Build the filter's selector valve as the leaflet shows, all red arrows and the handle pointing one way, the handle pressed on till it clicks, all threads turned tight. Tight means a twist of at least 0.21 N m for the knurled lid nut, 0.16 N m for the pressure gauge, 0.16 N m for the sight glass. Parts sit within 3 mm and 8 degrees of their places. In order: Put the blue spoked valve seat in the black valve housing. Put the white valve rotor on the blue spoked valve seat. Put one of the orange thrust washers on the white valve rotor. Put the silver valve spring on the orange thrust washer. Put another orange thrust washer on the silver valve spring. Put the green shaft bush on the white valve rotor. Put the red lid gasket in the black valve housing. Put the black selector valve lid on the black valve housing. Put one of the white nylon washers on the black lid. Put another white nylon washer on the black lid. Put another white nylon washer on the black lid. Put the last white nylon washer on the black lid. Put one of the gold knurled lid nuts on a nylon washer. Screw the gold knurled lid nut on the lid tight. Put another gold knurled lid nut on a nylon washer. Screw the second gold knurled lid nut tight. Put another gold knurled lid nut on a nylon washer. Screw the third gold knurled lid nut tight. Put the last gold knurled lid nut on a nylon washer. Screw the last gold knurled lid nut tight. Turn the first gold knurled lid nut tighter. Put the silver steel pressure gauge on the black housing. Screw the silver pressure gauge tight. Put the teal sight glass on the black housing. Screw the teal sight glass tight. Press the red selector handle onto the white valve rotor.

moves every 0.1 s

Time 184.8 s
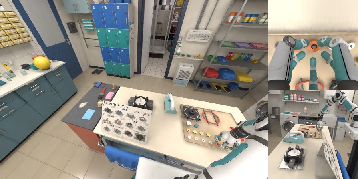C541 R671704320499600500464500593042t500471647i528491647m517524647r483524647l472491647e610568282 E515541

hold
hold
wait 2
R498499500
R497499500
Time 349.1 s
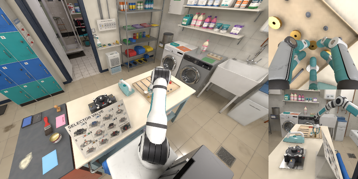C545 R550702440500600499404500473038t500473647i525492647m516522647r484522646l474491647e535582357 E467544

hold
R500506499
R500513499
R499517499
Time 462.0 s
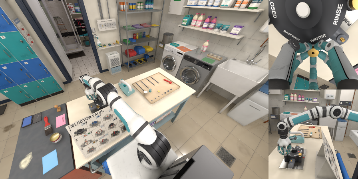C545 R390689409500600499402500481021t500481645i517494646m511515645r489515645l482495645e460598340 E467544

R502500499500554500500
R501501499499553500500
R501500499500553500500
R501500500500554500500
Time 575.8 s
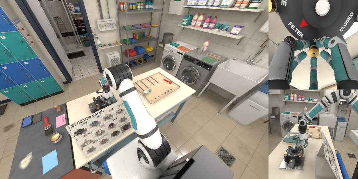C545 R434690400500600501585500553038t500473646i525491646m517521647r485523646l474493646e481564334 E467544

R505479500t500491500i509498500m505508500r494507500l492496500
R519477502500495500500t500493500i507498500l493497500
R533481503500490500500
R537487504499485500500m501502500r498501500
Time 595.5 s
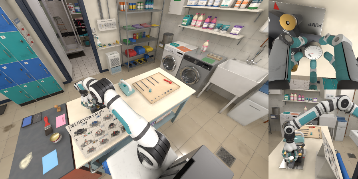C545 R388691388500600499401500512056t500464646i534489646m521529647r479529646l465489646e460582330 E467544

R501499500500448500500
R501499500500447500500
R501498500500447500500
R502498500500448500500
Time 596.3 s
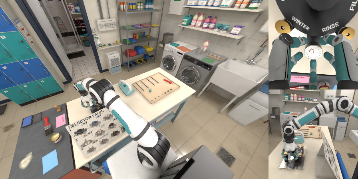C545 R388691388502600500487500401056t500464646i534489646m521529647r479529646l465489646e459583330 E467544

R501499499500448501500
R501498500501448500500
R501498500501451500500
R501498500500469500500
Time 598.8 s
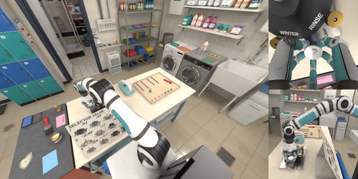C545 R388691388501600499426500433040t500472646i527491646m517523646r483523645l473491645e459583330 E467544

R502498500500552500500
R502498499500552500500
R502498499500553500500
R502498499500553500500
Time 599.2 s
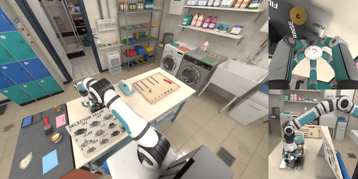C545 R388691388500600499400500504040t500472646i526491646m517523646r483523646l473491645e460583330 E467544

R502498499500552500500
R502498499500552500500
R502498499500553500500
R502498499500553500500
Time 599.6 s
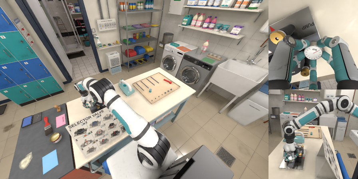C545 R388691387500600499432501573040t500472646i526491646m517523646r483523646l473491645e460582330 E467544

R501498499500553500500
R501498499500553500500
R501498499500552500500
R501498499500552500500
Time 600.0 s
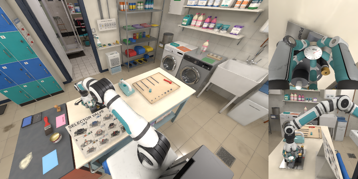C545 R388691387499600499494501600040t500472646i526491646m517523646r483523646l473491645e460582330 E467544

R501498499500553500500
R501497499501553500500
R501497499501552500500
R501497499500552501500
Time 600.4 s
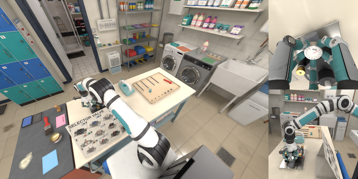C545 R388691387500600501573500568040t500472646i526491646m517523646r483523646l473491645e460582330 E467544

R501497500500553501500
R501497500500553500500
R501497500500553500500i483506491m489484490r511486491l516505492
R501497500500553500500
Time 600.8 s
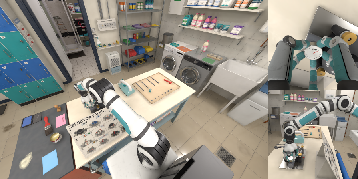C545 R388691388500600501600500497040t500472646i526491646m517523646r484523646l473492645e459582330 E467544

R501497500500549500500
R501497500501531500500
hold
hold
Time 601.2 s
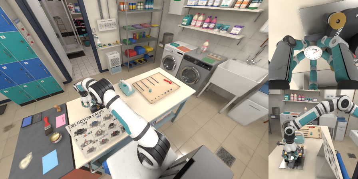C545 R388691388501600501588500452040t500472646i527491646m517523646r484523645l473492645e459582330 E467544

hold
Rt500507497i491503496m494491495r506492496l509503496
Rt500499500i499500500m500499500r501500500l501500500
Ri501500500m501500500r500501500l499500500
R502497500500499501500t500499500m501500500
R502498500500498501500t500499500m500500499r500500499l499500500
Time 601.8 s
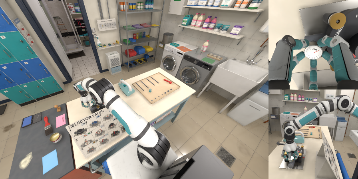C545 R388691388501600501588500452044t500471646i528491646m518524647r483525646l472491646e459582330 E467544

R502499499500497500500i501500500r500500499l499499500
R502500499500496499500t500495500i505498500m502504500r497503500l496498500
R501500499500491500500t500494500i507498500m503505500r496505500l494498500
R501499499500474500500m503505500l495498500
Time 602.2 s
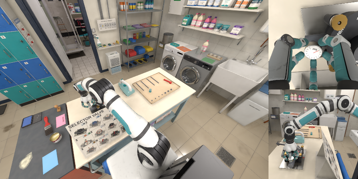C545 R388691388500600501591500460051t500467646i532490646m520527646r481527646l469490646e459582330 E467544

R502498499500457500500i503499500r498502500
R502499499500449500500t500499501i501500501r499500501l499499501
R502499499499448500500r500500501
R502499500500448500500
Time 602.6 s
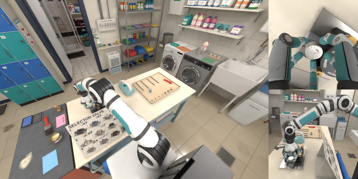C544 R388691388500600501596500528057t500464647i535489647m522530646r478530646l466488647e459582330 E467544

R502499500500448500500
R502499499500447500500
R501499499500447500500
R501499500500448500500t500499500
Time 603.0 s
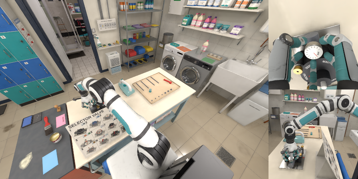C544 R388691387499600501548500588057t500464647i535489647m522530646r479530647l466488647e460581330 E467544

R502499500500448500500
R502499500500447500500
R502498500500447500500
R502498500500448500500
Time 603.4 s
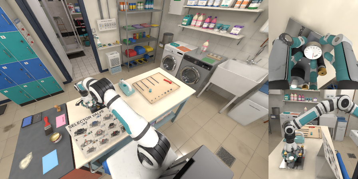C544 R388691388499600500473500596058t500463647i535489647m522530646r479530647l466488647e460582330 E467544

R502499500500448500500
R502499500500447500500
R502499500500447500500
R501499500500448500500
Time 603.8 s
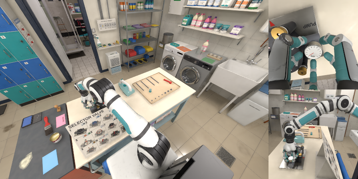C545 R388691388499600499413500549058t500463647i535489647m522530646r479530647l466488647e460582330 E467544

R501499499500448500500
R501498500500447500500
R501498500500447500500
R501499500500448500500
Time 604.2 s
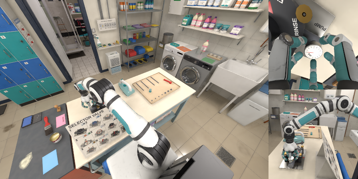C545 R388691388500600499404500473058t500463647i535489647m522530646r479530647l466488647e459583331 E467544

R501499500500448500500
R502499500500447500500
R502499499500447500500
R501499499500448500500
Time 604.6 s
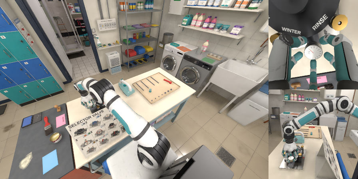C545 R388691388501600499451500413058t500463647i535489647m522530646r479530647l466488647e459583330 E467544

R501498499500448500500
R501499500500447501500
R501499500500447501500
R502499500500448500500
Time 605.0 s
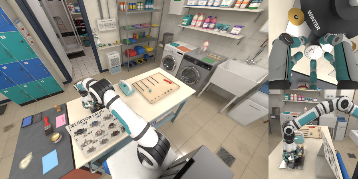C544 R388691388501600500517500401058t500463647i535489647m522530646r479530647l466488647e459583330 E467544

R501498499501451500500
R501498499501469500500
R501498500500489500500
hold
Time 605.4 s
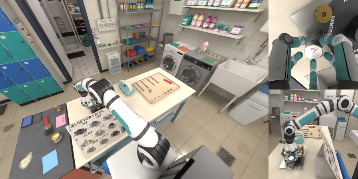C544 R388691388501600501567500426058t500463647i535489647m522530646r479530647l466488647e459583330 E467544

hold
Rt500503500i498500500m500499501r501498500l502501500
Rt500506500i494501500m498497501r503496500l505502500
R502499499500501501500r503496500l505502500
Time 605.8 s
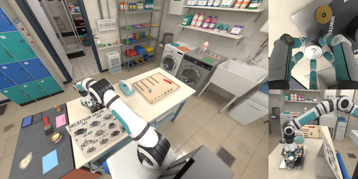C545 R388691388501600501567500426052t500467647i532489647m521529647r480528647l468489647e459583330 E467544

Rt500506500i495502500m496495500r503496500l505502500
R501498500500502500500i496502500m496495500r503496500l504502500
R501499500500503500500t500503499i496502499m497497499r502497499l504501499
R501499500500504500500t500508497i489504496m493491496r506491496l511504496
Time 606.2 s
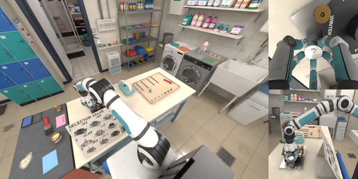C545 R388691388501600501564500424043t500471647i528491647m518525647r483524647l472491647e459583330 E467544

R502499500500509500500t500511495i484505493m491487493r509487493l515505493
R502499500500526500500t500509496i486505494m492489494r508489494l513504494
R502498500500543500500i488504495m493491495r507490495l511503495
R502498499500551500500t500507497i489504495m494492496r506491496l510503496
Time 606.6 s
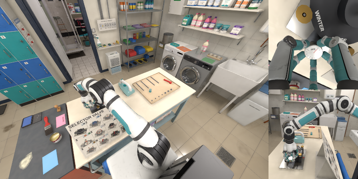C545 R388691388501600500524500403041t500473646i527491647m517524646r483523646l474492646e459583330 E467544

R502499499500552500500t500506497i490504495r506492496
R502499499500552500500
R502499499500553500500m495492496l509503496
R502499499500553500500t500508497i489505495m494491495r506491495l511503495
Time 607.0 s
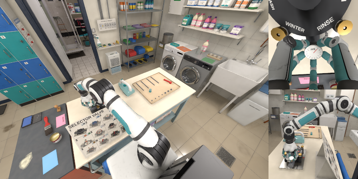C545 R388691388501600499449500414041t500472646i527491646m517523646r483523646l473492646e459583330 E467544

R502499499500553500500t500509496i487505494m492490494r507489494l513504494
R502499499500553500500t500510496i486506493m492489494r508488494
R502499499500552500500l514504493
R502499499500552500500i485506493r509488494
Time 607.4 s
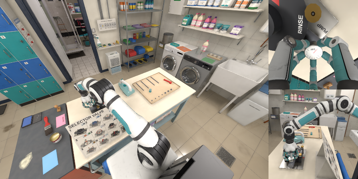C545 R388691388501600499403500475040t500473646i527491646m517524646r483523646l474492646e459583330 E467544

R501499499500553500500m492488494
R501499499500553500500
R501499499500553500500
R501498499500553501500
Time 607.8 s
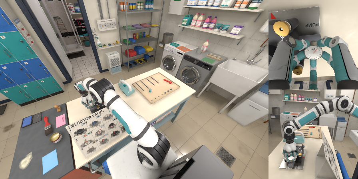C545 R388691388500600499414501551040t500473646i527491646m517523646r483523646l474492646e459583330 E467544

R501498499500552501500
R501498499500552500500
R501498499500553500500
R501498499500553500500
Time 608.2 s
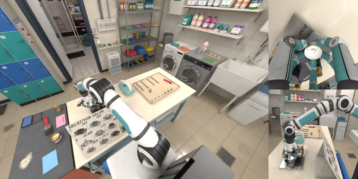C545 R388691387499600500475500597040t500473646i527491646m517524646r483523646l474492646e460582330 E467544

R501498499500552500500
R501498499500552500500
R501498500500553501500
R501498500500553501500i486506494m493489495r509488494l514504494
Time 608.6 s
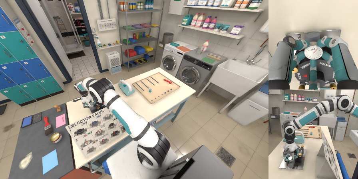C545 R388691387499600500550501587040t500473646i527491646m517524646r483523646l474492646e460582330 E467544

R501498500500553500500
R501498500500553500500
R501498500500553500500
R501498500500552500500t500509496r508489494l513504494
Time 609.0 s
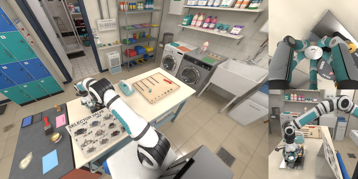C545 R388691388500600501597500526041t500473646i527491646m517524646r484523646l474492646e459582330 E467544

R501498500501552500500
R501498500501553500500t500508497i487506494
R502498500500549500500
R502498500500531500500
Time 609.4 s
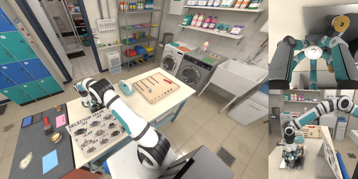C545 R388691388501600501590500456041t500473646i527491646m517524646r484523646l474492646e459583330 E467544

Rm493490495r507490495l512503495
Ri488506494m494490495
R502498500500500501500t500507497l511503495
Ri489505495m494491496
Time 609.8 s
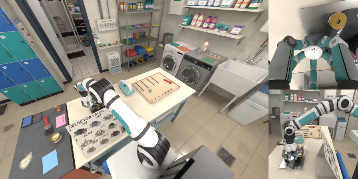C545 R388691388500600501588500452041t500473646i527491646m517524646r483523646l474492646e459582330 E467544

R501498500500500500500r507491496
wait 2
Rt500505498i491504497m496493497r505493497l508502497
Rt500502499i497501499m499498499r502497499l503501499
Rt500499500i501500500m501500500r500501500l499500500
R502498500500499500500
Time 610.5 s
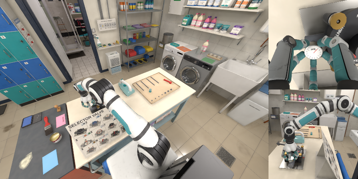C544 R388691388501600501588500452043t500471646i528491647m518525647r483525647l472492646e459583330 E467544

R502499499500498500500t500499500m500501500r500501500
R502499499500497500500t500499500i501500500m500501500r499501500l499500500
R502499499500496500500t500497500i503499500m502503500r498502500l497499500
R501499500500491500500t500493500i507498500m504505500r496505500l493497500
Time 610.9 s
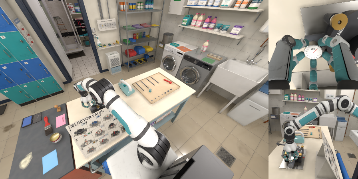C545 R388691388501600501590500457047t500469646i530490647m519527647r482526647l470491646e459582330 E467544

R501499500500474500500t500494500i505498500m503504500r497504500l494498500
R502499499500457500500m502502500
R502498499500449501500
R502498499500447501500
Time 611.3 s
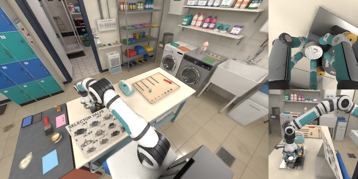C544 R388691388499600501598500519056t500464646i534489647m521529647r479530647l465489647e459582330 E467544

R502499499500447500500
R501500499500447500500
R501499500500447500500
R502499500500447500500
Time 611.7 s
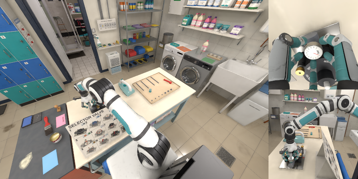C544 R388691388499600501556500583056t500464646i534489647m521529647r479530647l465489647e460582330 E467544

R502499500500447500500
R502499499500447500500
R502498500500447500500
R502498500500447500500
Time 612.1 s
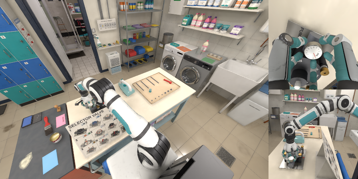C544 R388691388499600500480500598056t500464646i534489647m521529647r479530647l465489647e460582330 E467544

R502499500500447500500
R502499500500447500500
R502499500500447500500
R501499500500447500500
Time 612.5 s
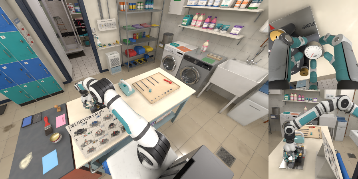C545 R388691388499600499417500555056t500464646i534489647m521529647r479530647l465489647e460582330 E467544

R501499500500447500500
R501498500500451500500
R501498500500469500500
hold
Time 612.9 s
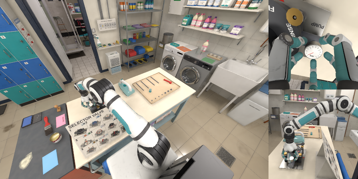C545 R388691388500600499400500501056t500464646i534489647m521529647r479530647l465489647e459583331 E467544

R502499499
hold
Rt500501500i498501500m499498500r501498500l502500500
Rt500504500i495502500m497496500r503496500l505501500
Ri495502500r503496500
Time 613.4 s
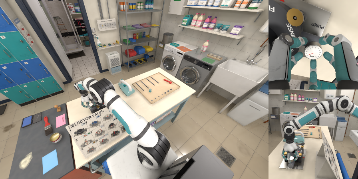C545 R388691388500600499400500502054t500465646i533489647m521528647r480528647l467489647e459583331 E467544

Rt500504500i495502500m497496500r503496500l505501500
R501499500500501500500t500504500i496501500m497496500r503496500l505502500
R501499500500502500500t500501500i498501499m499499499r501498499l501501499
R502499499500502500500t500506498i489503496m494492496r506491496l510503496
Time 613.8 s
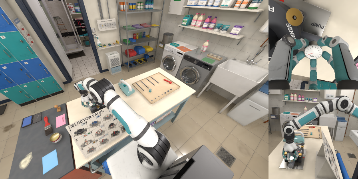C544 R388691388500600499400500503044t500470646i528491647m518524647r483524647l472491647e459583331 E467544

R502499499500504500500t500512494i481506490m488484491r511484491l518506491
R502498500500509500500t500516492i476508487m486480488r514480488l523507488
R502498500500523500500t500515493m486481488r515480487l523507488
R502498499501537500500m485481488
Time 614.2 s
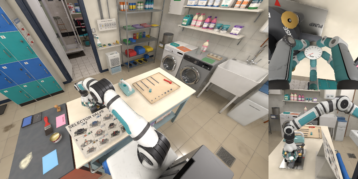C545 R388691388500600498402500520040t500472645i526491646m517522646r484523646l473492645e459583331 E467544

R502498499501544500500i477509487m485481487r514480487l523507487
R502498499500545500500l523507488
R502498499500546500500
R502498499500546500500
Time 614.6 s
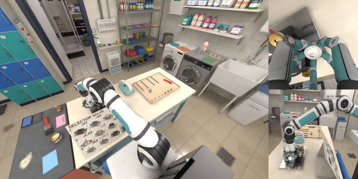C545 R388691388500600499429500570040t500473645i526491646m517522645r484523646l473492645e460582330 E467544

R501498499500545501500
R501498499500543501500m484482488r512479488l522505489
R501498499500528500500i478511488l522504489
Ri480515488m481485488r508477488l524499489
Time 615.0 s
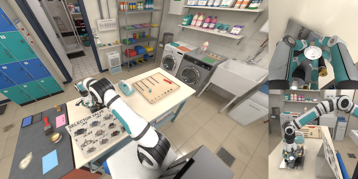C545 R388691387499600500486500599039t500473645i524486645m520519645r488526645l472497645e460582330 E467544

Rt500513494i482517488m479487489r506475488l525496489
Ri483518488m479488489r505475488l525494489
Rt500509496i485511492m487489493r507483492l519499492
Rt500503499i495505498m494497498r501493498l507499498
Rt500499500i500499500m501500500r500501500l500501500
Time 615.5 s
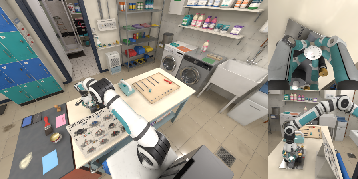C545 R388691387499600500486500599040t500472645i524486646m521519646r488526646l472497645e460582330 E467544

Rl499500500
Rt500499500i501500500m500501500r499500500
Rr499500500l500499500
Rt500497499i503500499m501502499r498501499l498498499
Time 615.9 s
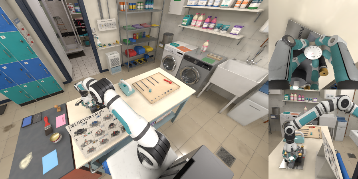C545 R388691387499600500487500599044t500471645i526485646m522521646r487528646l470497646e460582330 E467544

Rt500494500i508500500m502506500r495503500l495495500
Rt500494501i509502500m501509500r493502500l495493500
Ri507502501m500507501
Rt500498501i503502501m499504501r496500501l499496501
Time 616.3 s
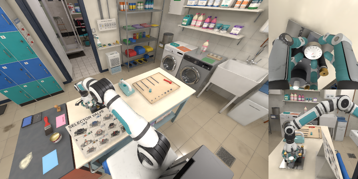C544 R388691387499600500487500599056t500465646i534487646m523529646r481530646l465491646e459582330 E467544

hold
Ri501501500
Rt500499500m499500500r499499500l500499500
hold
R502497500t500501500i499501500m498499500r501498500l502500500
R502488500t500505500i495502500m497496500r503495500l505501500
R503478500t500508500i492503500m497496500
